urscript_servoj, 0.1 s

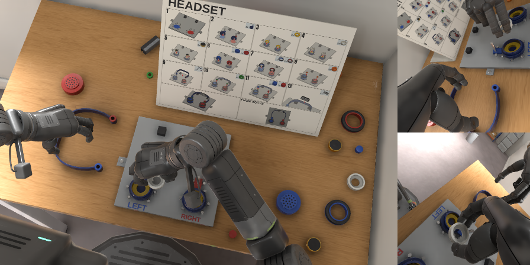R joints 25 23 -39 117 64 -91 -44, 303 -34 81, 0 0 -100, -21 98 0, 35, tips 15 20 124, 24 71 126, 6 71 125, -10 43 56, -22 41 51. L joints 17 55 -33 131 53 -65 3, 338 171 102, 0 0 -100, -65 76 0, 61, tips 15 -9 125, 24 -85 126, 6 -84 126, -10 -40 66, -21 -39 60. Torso joints 302. Base. Camera 55 -177 1083, 35 7 -93, 21 -98 1
servoj([0.4303, 0.4047, -0.6731, 2.0366, 1.1164, -1.5922, -0.7753]) # right
rq_move(161) # right
set_thumb([0.015, 0.020, 0.124]) # right
set_index([0.024, 0.071, 0.126]) # right
set_middle([0.006, 0.071, 0.125]) # right
set_ring([-0.010, 0.043, 0.056]) # right
set_little([-0.022, 0.041, 0.051]) # right
servoj([0.2954, 0.9596, -0.5735, 2.2933, 0.9328, -1.1364, 0.0549]) # left
rq_move(93) # left
set_thumb([0.015, -0.009, 0.125]) # left
set_index([0.024, -0.085, 0.126]) # left
set_middle([0.006, -0.084, 0.126]) # left
set_ring([-0.010, -0.040, 0.066]) # left
set_little([-0.021, -0.039, 0.060]) # left
set_torso([0.302])
set_base([0.000, 0.000, 0.0000])

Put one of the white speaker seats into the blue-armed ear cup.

servoj([0.4672, 0.3379, -0.7527, 1.9925, 1.1166, -1.6181, -0.8311]) # right
rq_move(201) # right
set_thumb([0.015, 0.028, 0.123]) # right
set_index([0.023, 0.066, 0.125]) # right
set_middle([0.006, 0.068, 0.124]) # right
set_ring([-0.010, 0.043, 0.057]) # right
servoj([0.2939, 0.9593, -0.5742, 2.2917, 0.9320, -1.1342, 0.0537]) # left
set_index([0.024, -0.084, 0.126]) # left
